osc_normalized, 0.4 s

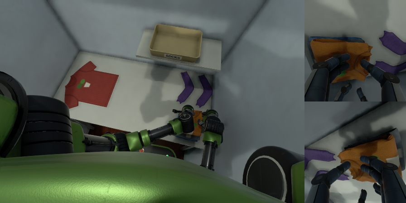R 392 -264 116, 20 6 -98, -92 36 -17, 21, tips 0 -19 144, 12 19 145, -12 19 146. L 394 -157 115, 19 -13 -97, 98 -7 20, 23, tips 0 20 144, 12 -20 146, -12 -20 146. Base. Camera 90 10 967, 39 8 -92, 19 -98 0

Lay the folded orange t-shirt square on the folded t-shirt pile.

[-0.320, 0.024, -0.012, -0.001, 0.104, -0.002, 0.53, 0.000, 0.000, 0.000, 0.000, 0.000, 0.000, 0.000, 0.000, 0.000, -0.313, 0.010, -0.016, -0.003, 0.103, 0.000, 0.52, 0.000, 0.000, 0.000, 0.000, 0.000, 0.000, 0.000, -0.002, -0.007, 0.000, 0.000, 0.000]
